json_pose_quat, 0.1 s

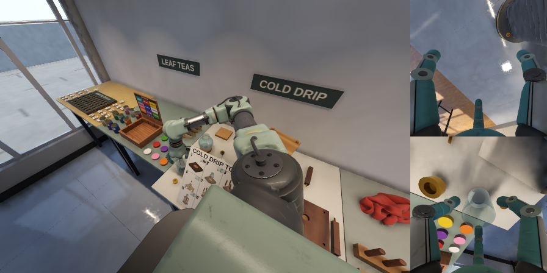R 426 -368 81, 0 0 -100, 5 100 0, 76, tips 0 -46 146, 40 23 146, -40 23 146. L 96 539 373, 0 0 -100, 0 -100 0, 142, tips 0 82 147, 71 -41 147, -71 -41 147. Base. Head -57 43. Camera 70 -69 696, 40 -61 -69, -84 -55 0
{"right": {"position": [0.426, -0.368, 0.081], "rotation": [0.001, -0.026, -1.000, 0.002], "gripper": 0.076, "thumb": [0.000, -0.046, 0.146], "index": [0.040, 0.023, 0.146], "middle": [-0.040, 0.023, 0.146]}, "left": {"position": [0.096, 0.539, 0.373], "rotation": [0.000, -1.000, 0.000, 0.002], "gripper": 0.142, "thumb": [0.000, 0.082, 0.147], "index": [0.071, -0.041, 0.147], "middle": [-0.071, -0.041, 0.147]}, "base": [0.000, 0.000, 0.000], "head": [-0.991, 0.755]}

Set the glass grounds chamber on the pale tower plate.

{"right": {"gripper": 0.067, "thumb": [0.000, -0.041, 0.146], "index": [0.036, 0.021, 0.146], "middle": [-0.036, 0.021, 0.146]}, "left": {"rotation": [0.001, -1.000, 0.000, 0.002]}}
